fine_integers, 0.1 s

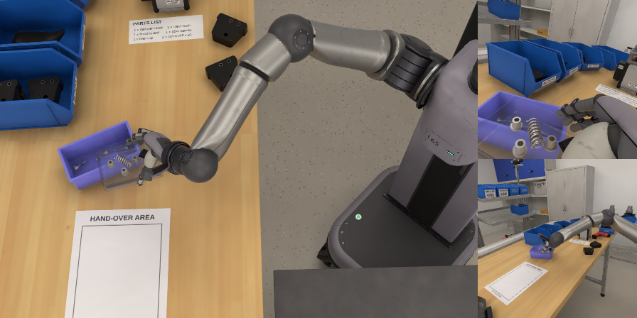R 598 -436 116, 52 -37 -77, -50 -86 7, 81, tips 13 -8 104, 17 86 104, 3 86 105, -11 86 102. Camera 823 156 1278, -29 -34 -90, -70 72 -5
59778,-43622,11562,26606,-6813,9317,8060,1299,-770,10396,1746,8624,10442,330,8597,10499,-1065,8615,10193

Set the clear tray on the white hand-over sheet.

63084,-41056,11446,27609,-4171,9885,6584,1312,2326,10640,1711,6757,10701,306,7727,10625,-1057,8191,10288
